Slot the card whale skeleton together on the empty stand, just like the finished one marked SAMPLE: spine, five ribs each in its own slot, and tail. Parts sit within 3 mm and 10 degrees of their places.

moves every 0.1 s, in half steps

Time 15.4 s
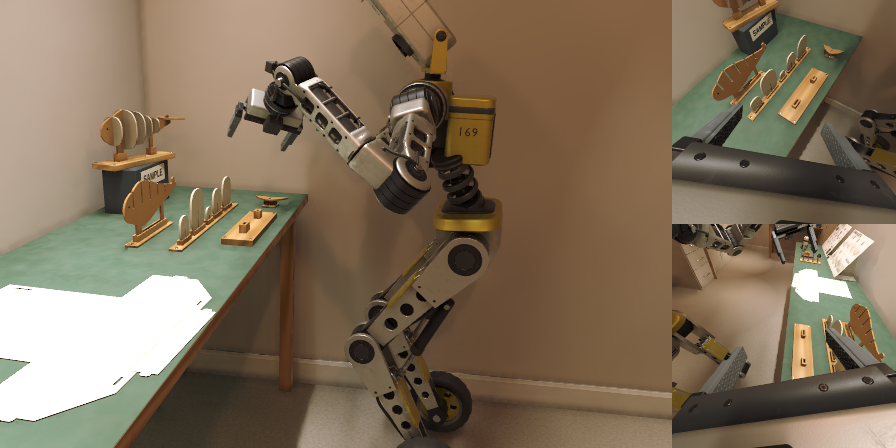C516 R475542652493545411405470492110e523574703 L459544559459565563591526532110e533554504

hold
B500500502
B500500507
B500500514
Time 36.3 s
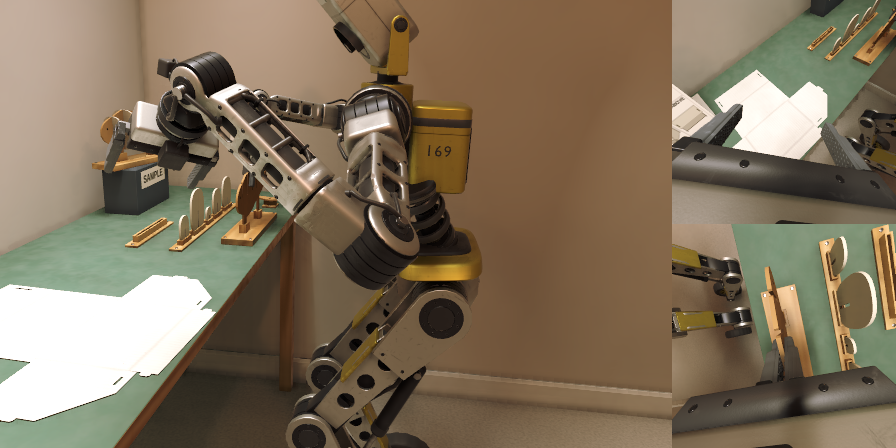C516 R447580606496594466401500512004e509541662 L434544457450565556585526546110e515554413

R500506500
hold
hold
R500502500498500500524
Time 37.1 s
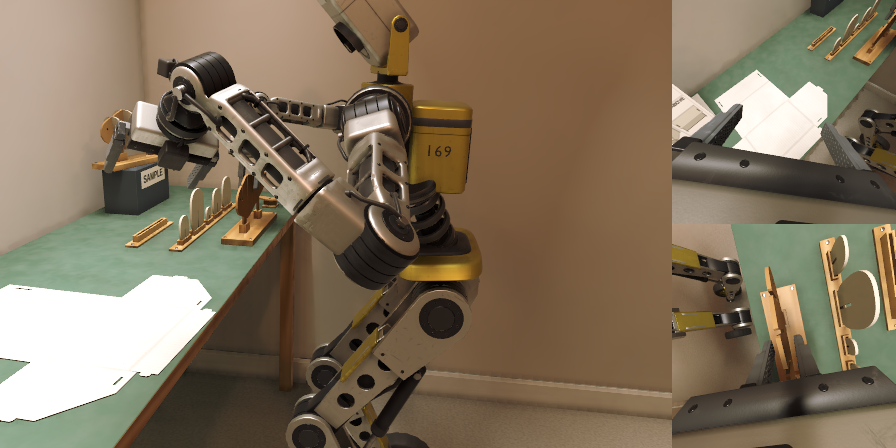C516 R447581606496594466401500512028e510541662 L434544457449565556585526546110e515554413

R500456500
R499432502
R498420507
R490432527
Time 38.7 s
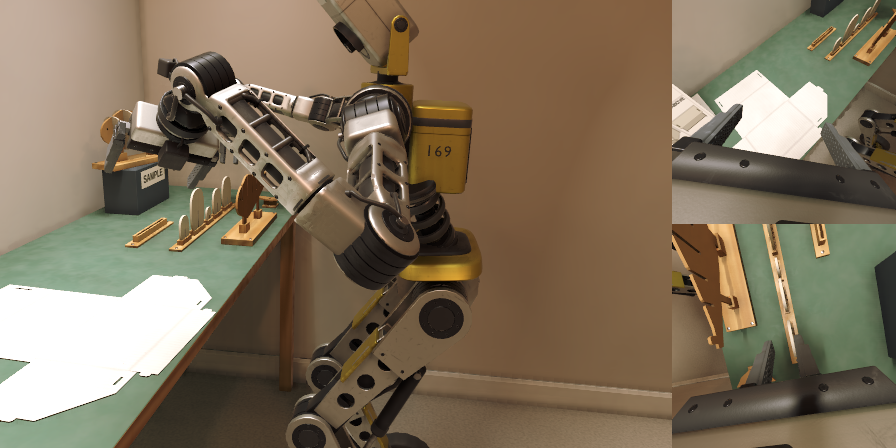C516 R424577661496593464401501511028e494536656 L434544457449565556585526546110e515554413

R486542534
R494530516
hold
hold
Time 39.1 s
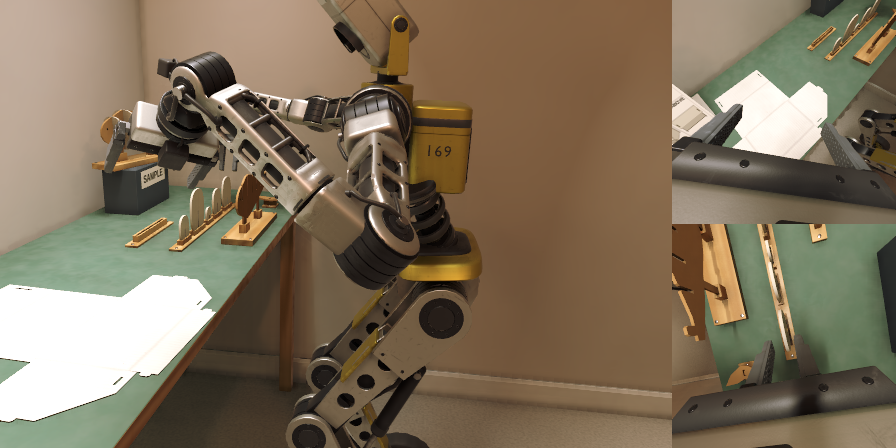C516 R423581664496594465401500511028e490537654 L434544457449565556585526546110e515554413

hold
hold
hold
R498516500500500502497
R498534499
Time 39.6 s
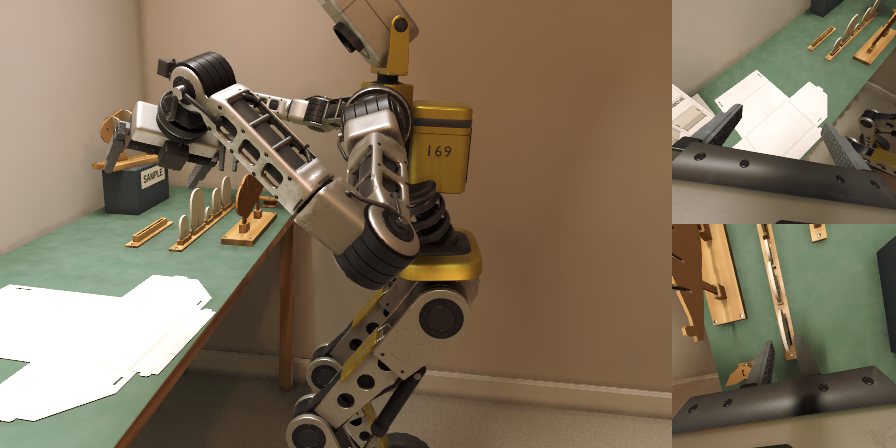C516 R422583664496594466401500511026e491538654 L434544457449565556585526546110e515554413

R498542499500502500494
R498540500500502500491
R500534500
R500524500
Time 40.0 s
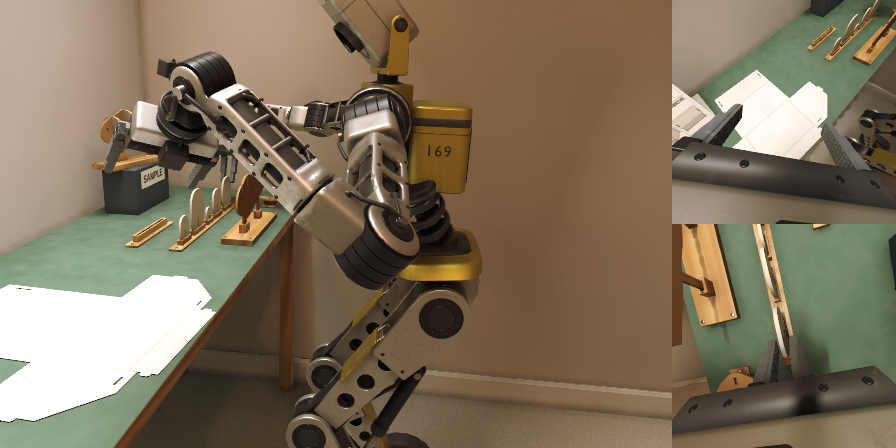C516 R422591664495594466401499512016e491541654 L434544457450565556585526546110e515554413

R500514500
hold
R500500500
R500498500500500500484
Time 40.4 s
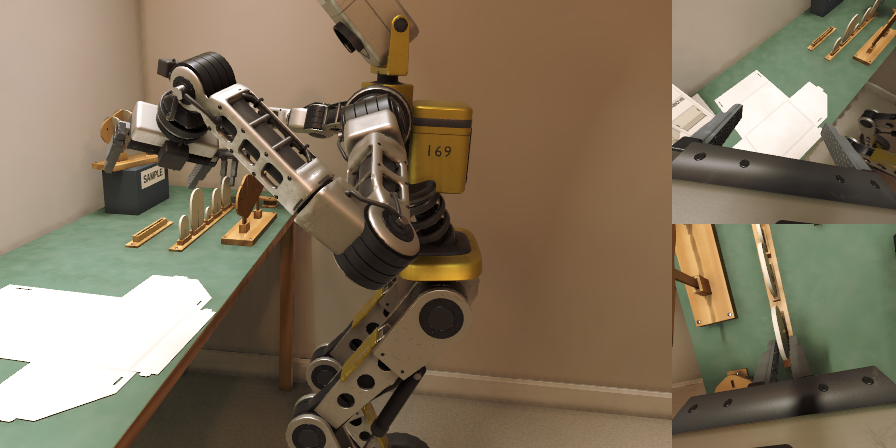C516 R422593664495594466401499512016e491541653 L434544457449565556585526546110e515554413

hold
hold
R500500500
hold
hold
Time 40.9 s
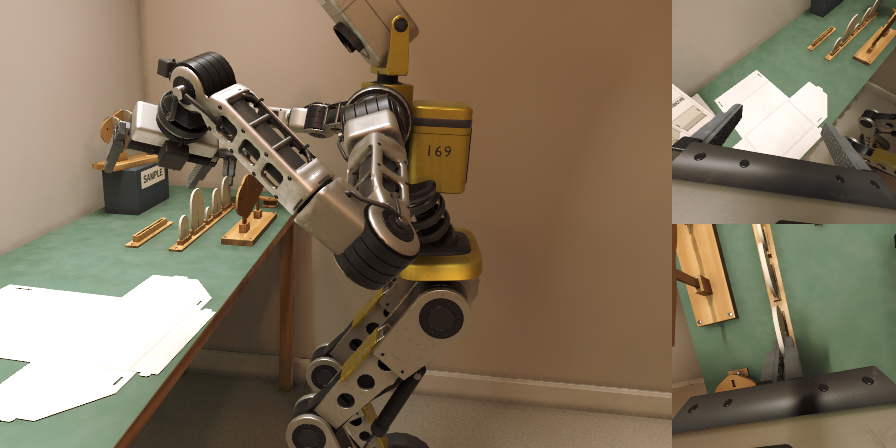C516 R422593664496594466401500512004e491541653 L434544457449565556585526546110e515554413

R500478500
R498456500500502500500
R498438500500512500500
R498430500500524500500
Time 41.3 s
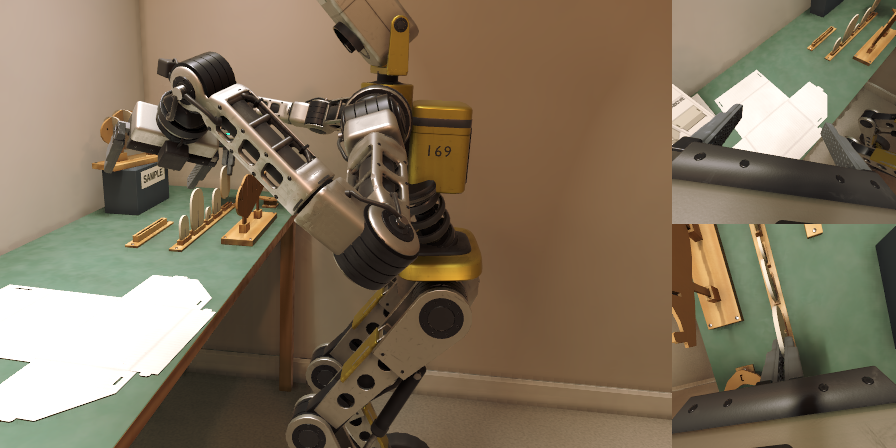C516 R422583664493594466402500518004e491539655 L433544457450565556585526546110e515554413

R498422500500532500500
R498418500498536500500
R498418499498538500500
R499422496498538500500
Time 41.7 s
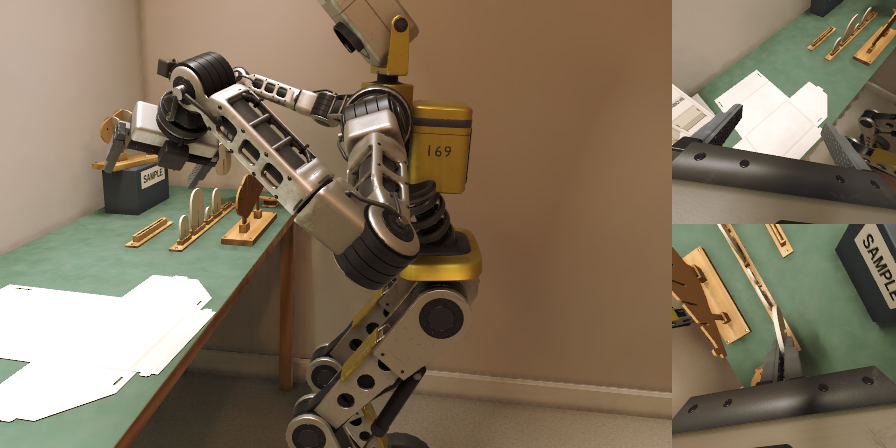C516 R422565664484594469410499544004e496534658 L434544457450565556585526546110e515554413

R503430489500538500500
R510440481500538498500
R515454471500538498500
R521466462498538500500
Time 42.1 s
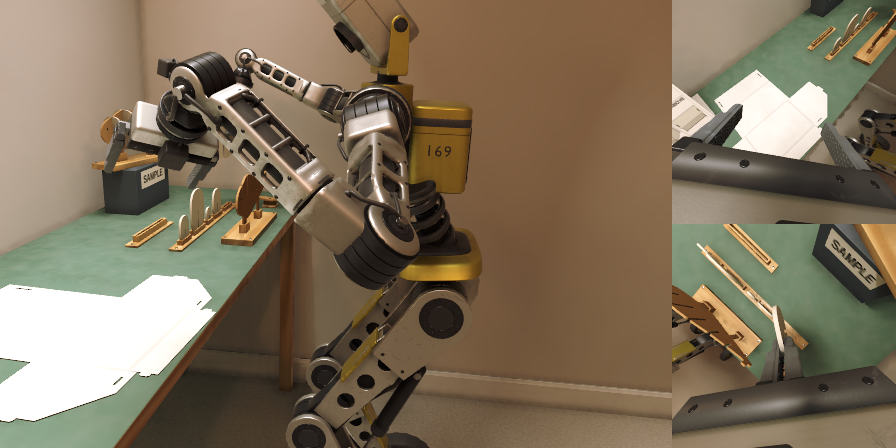C516 R424554659476594475426500568004e501531661 L434544457450565556585526546110e515554413

R527478452498538500500
R533488442498538500500
R535496435500538498500
R538500430500538498500
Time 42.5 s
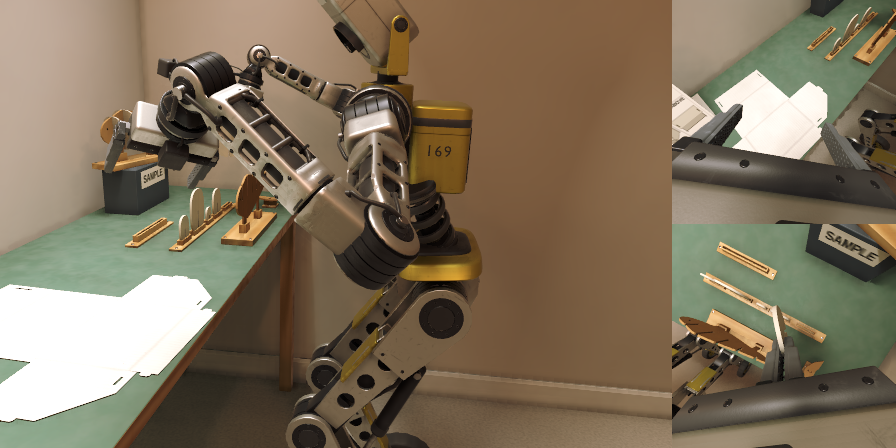C516 R431551647470594483448499586004e511531664 L434544457450565556585526546110e515554413

R540500430498538500500
R540500430498538500500
R540500430498538499500
R539500432498538499500
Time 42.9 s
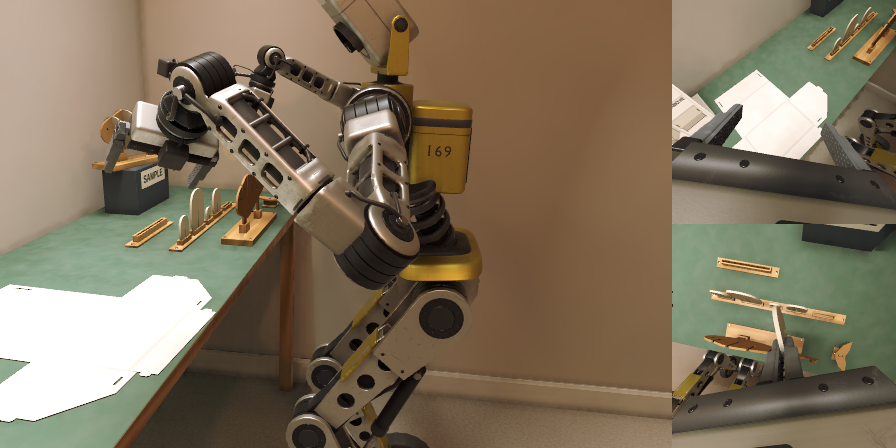C516 R440551632466594491474500597004e517530666 L434544457450565556585526546110e515554413

R540500432498538500500
R540500432500538500500e483492496
R539504434500538498500
R536508439498534499500
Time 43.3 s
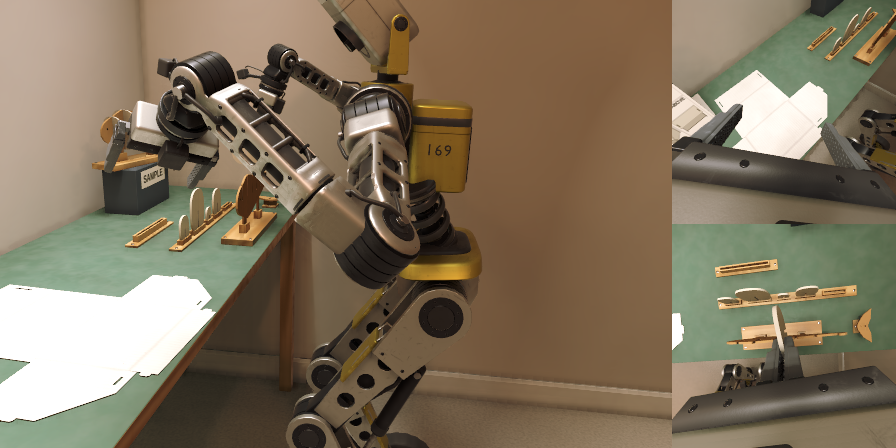C516 R448552617465594501502500600004e514529665 L434544457449565556585526546110e516553413

R526518454498524499500
R515524471500516500500
R507518488
hold
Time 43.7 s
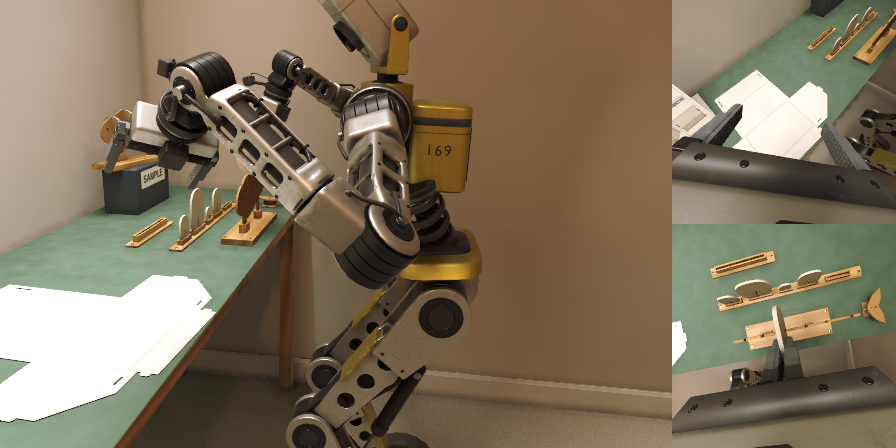C516 R452555612465593504512500599004e510530664 L434544457450565556585526546110e516554413

hold
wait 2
R500506500500500498500
R500512500
R500516500
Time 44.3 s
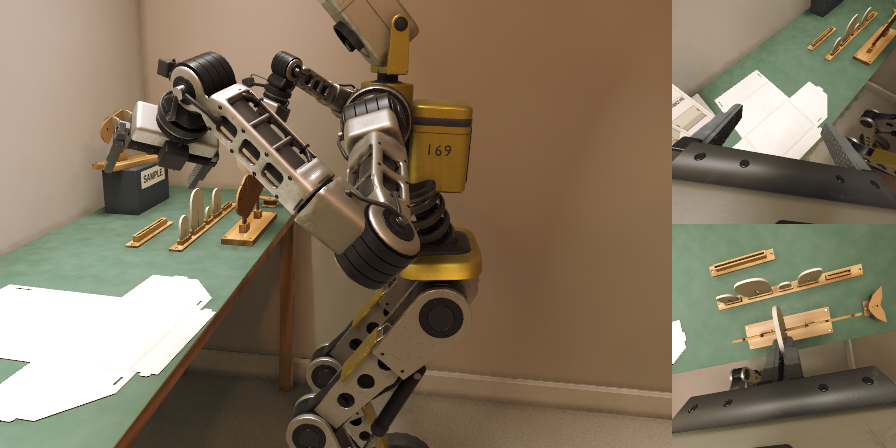C516 R451557612466594504512500599004e510531664 L434544457449565556585526546110e516554413

R502520500
R502534500
R500550500
R500560502
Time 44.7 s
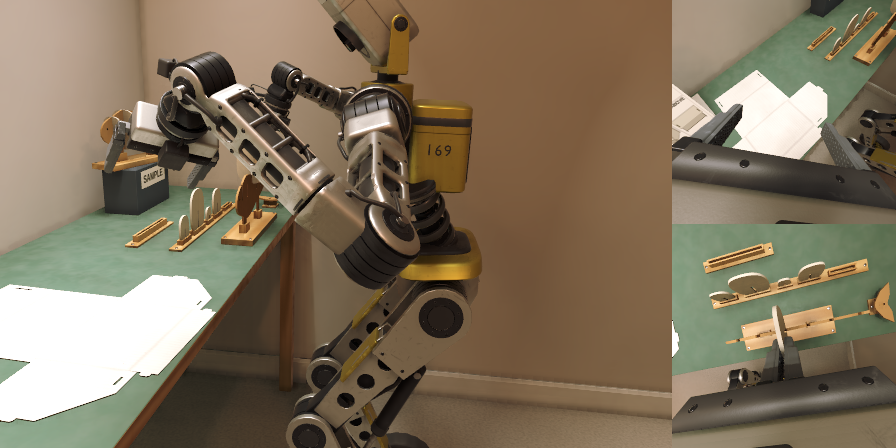C516 R452564612466594504512500599004e513532665 L434544457449565556585526546110e516554413

R500564500
R500564500
R500560500
R502544500
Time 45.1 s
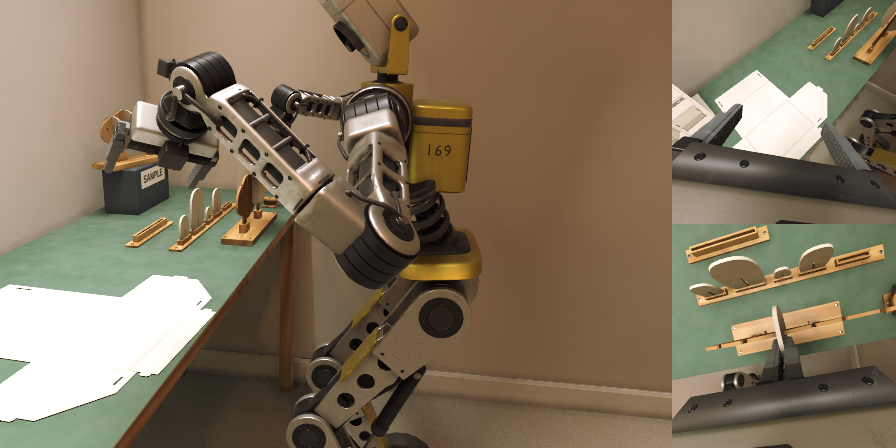C516 R452578612466594504512500599004e516536665 L434544457450565556585526546110e516554413

R502526500
R500510500
hold
hold
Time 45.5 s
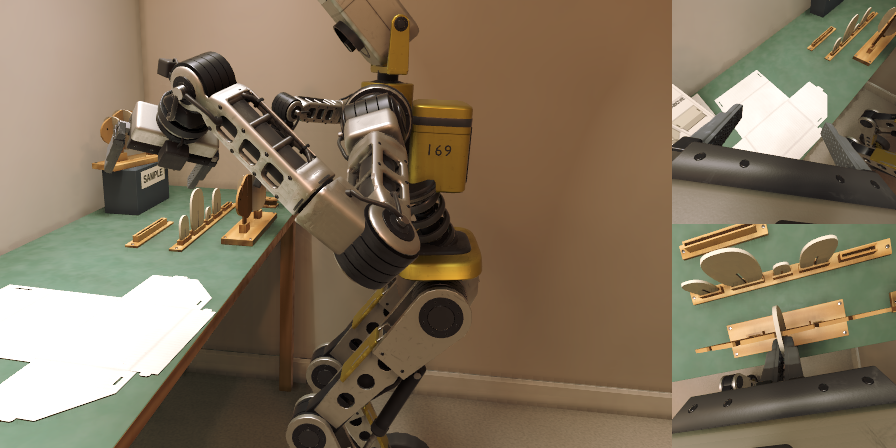C516 R452581612465594504512500599004e517536665 L434544457449565556585526546110e516554413

R500502500500500500516
hold
hold
hold
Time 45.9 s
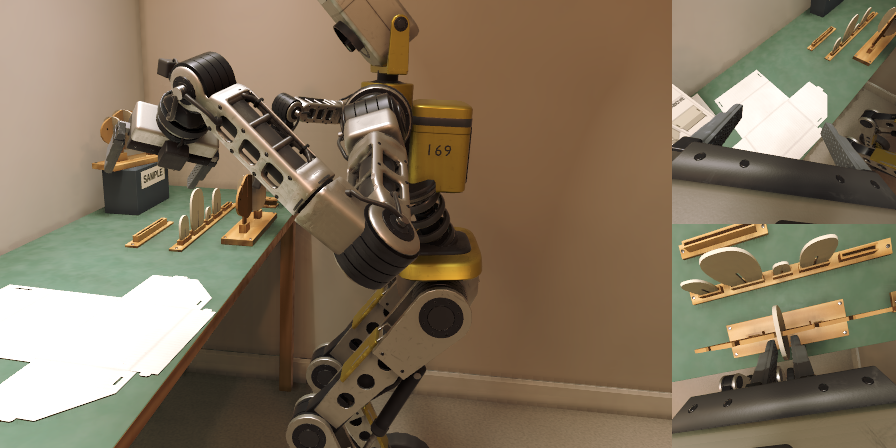C516 R452581612465594504512500599020e517536665 L434544457450565556585526546110e516554413

R500482500
R502450500
R500428502500496500500
R495422505500490498500
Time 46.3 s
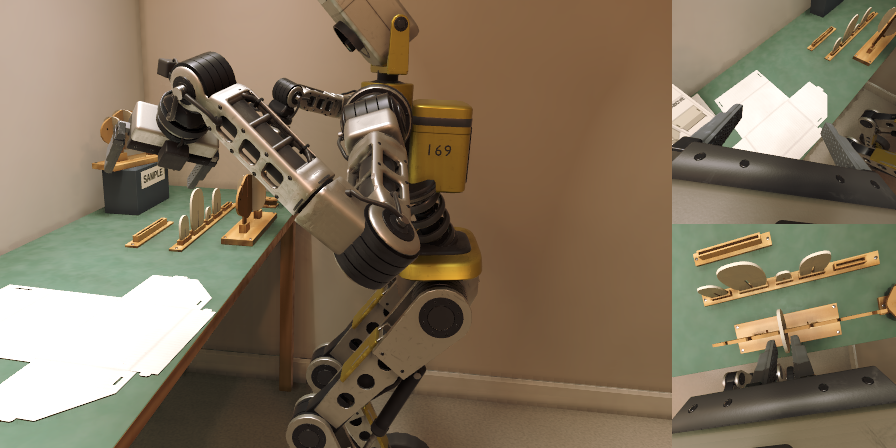C516 R452570612465594503510500600020e516534665 L434544457449565556585526546110e516554413

R486438512500480498503
R480466518500468500500
R475488523500462500500
R472498521500462500500
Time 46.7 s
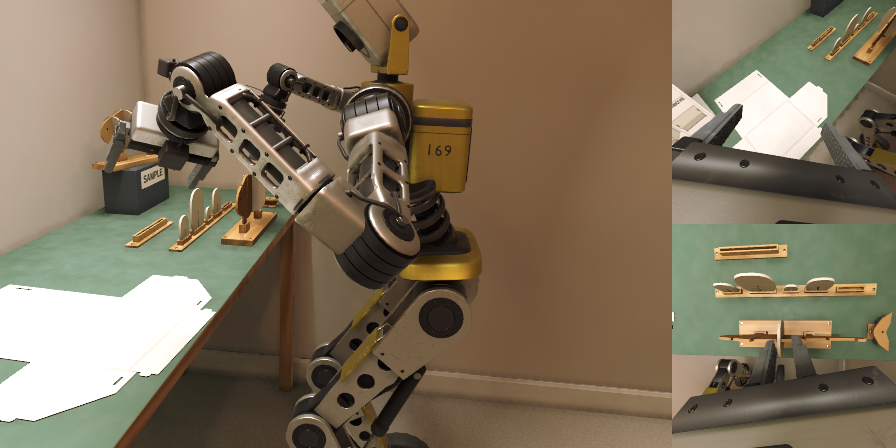C516 R447563616466594495486500599023e517532666 L434544457449565556585526546110e516554413

R472502521500462500500
R475502523500460500500
R475502523500460500503
R474504521500462502500
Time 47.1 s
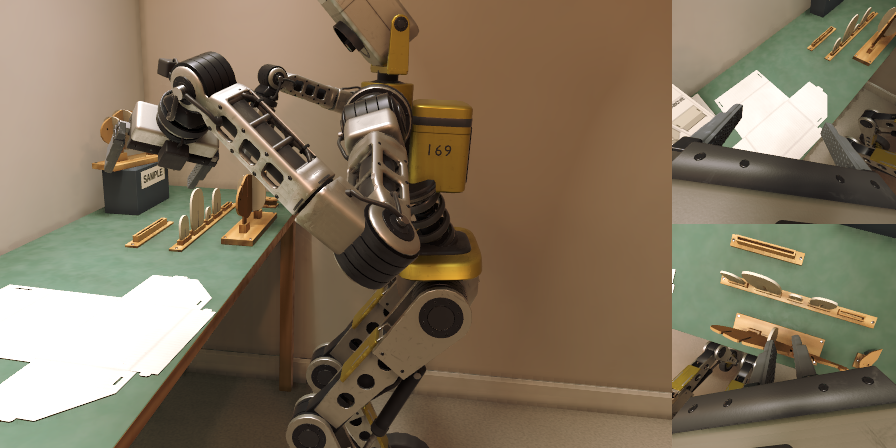C516 R442564621469594485458501591023e518532666 L434544457449565556585526546110e516554413

R472506521500462502504
R473506525500460500500
R471508526500460500500
R470512526500462500500
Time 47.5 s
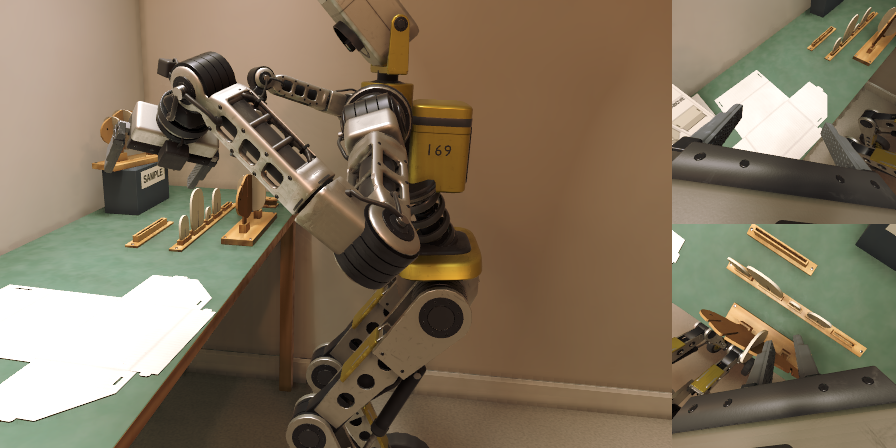C516 R436565626475594477434501575027e515534665 L434544457449565556585526546110e516554413

R468518529502462500500
R467522531502460501500e469506491
R465526534500460502500
R464528536500462500500
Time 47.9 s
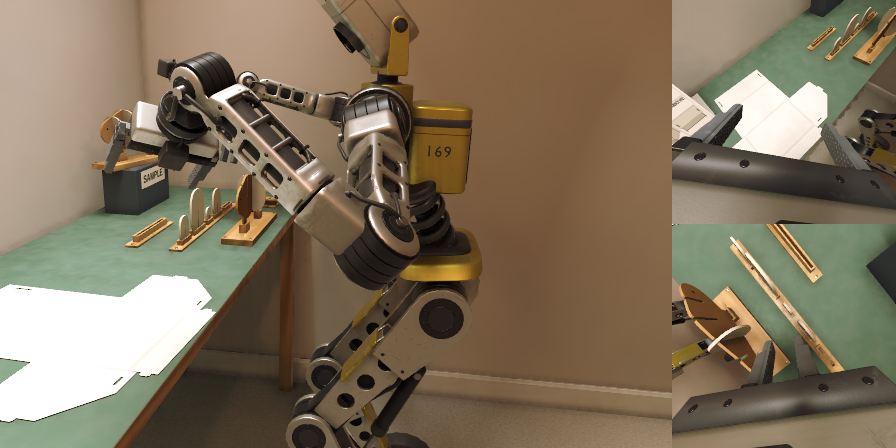C516 R428570633482594470415500553027e508536663 L434544457449565556585526546110e515554413

R465532534500462500500
R467536533502462501500
R471542530502462501500
R475546525500462500500
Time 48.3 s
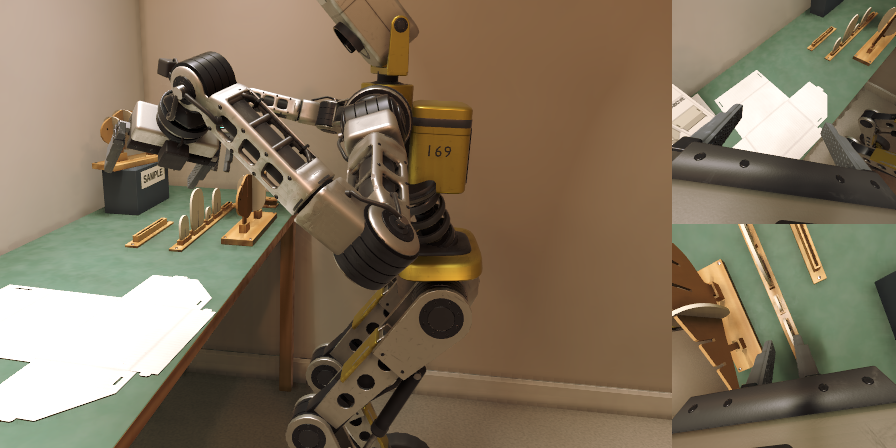C516 R421579640491594467404501527027e498539659 L434544457449565556585526546110e515554413

R484546517500468500500
R492538508502476501500
R499526502502486501500
hold
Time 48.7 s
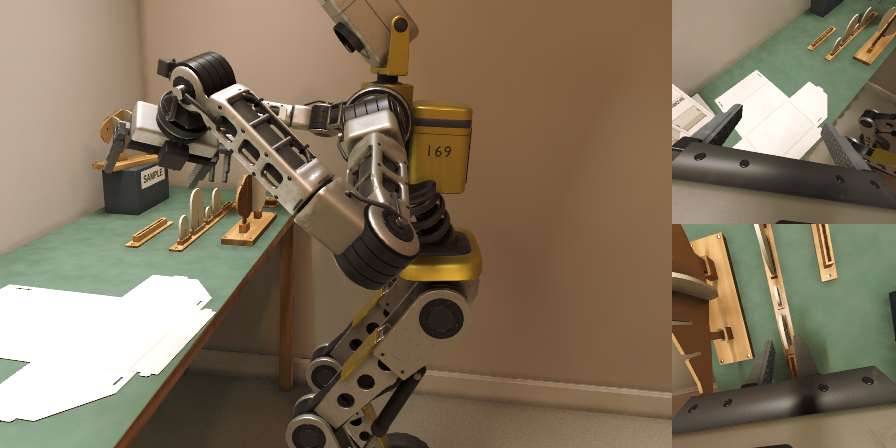C516 R420586641496594466401500512027e494541655 L434544457449565556585526546110e515554413

hold
R500500500500500500500
hold
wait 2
R500516500
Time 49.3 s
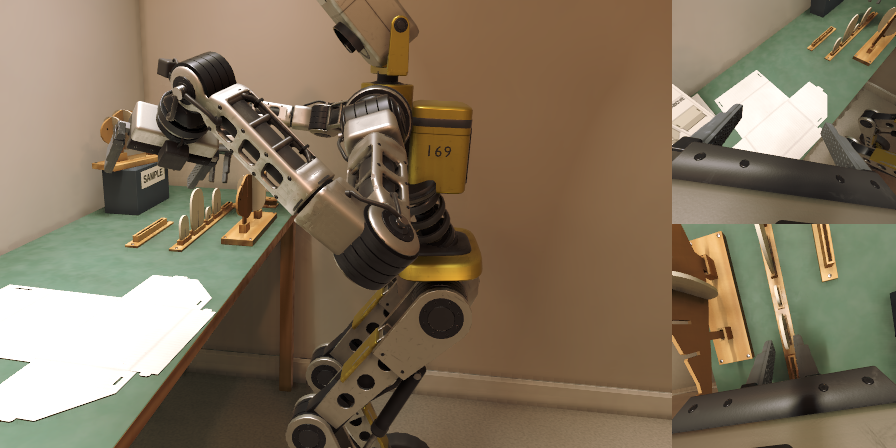C516 R420586641496594466401500512027e494541655 L434544457449565556585526546110e515554413

R500532502500500500492
R500542502
R500540500500500500491
R500534500
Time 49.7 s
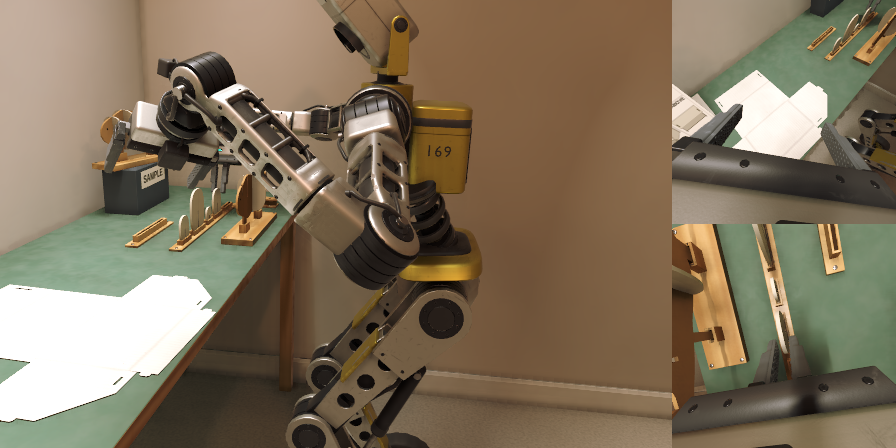C516 R420594642496594466401500511016e494544655 L434544457449565556585526546110e515554413

R500526500
hold
R500504500
hold
R500500500500500500484
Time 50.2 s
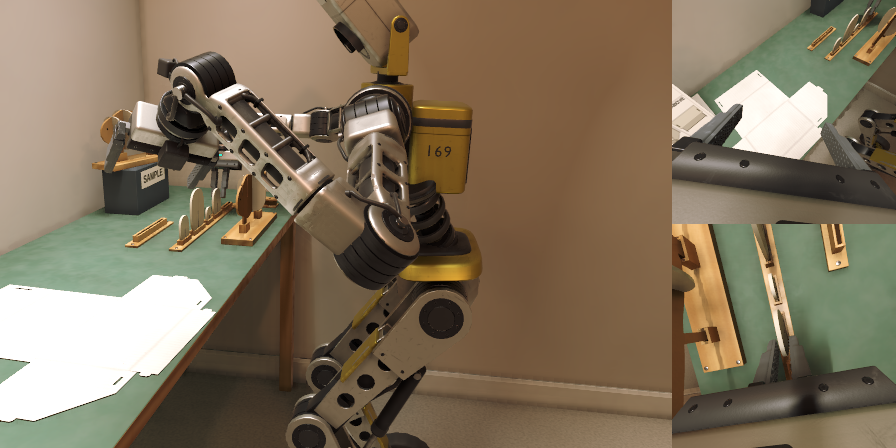C516 R420597642496594466401500512016e494545654 L434544457449565556585526546110e515554413

hold
hold
hold
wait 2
R500478500
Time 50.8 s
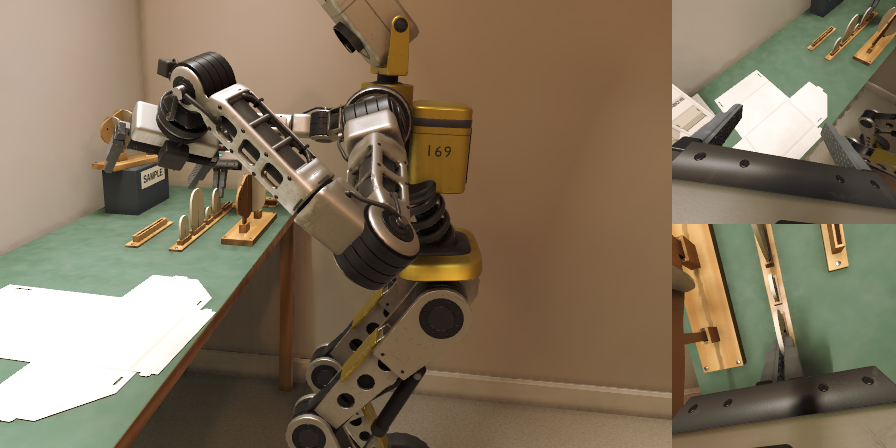C516 R420596642496594466401500512004e494545654 L434544457450565556585526546110e515554413

R500456500500502500500
R500436500500514500500
R498428500500524500500
R497422503500532500500
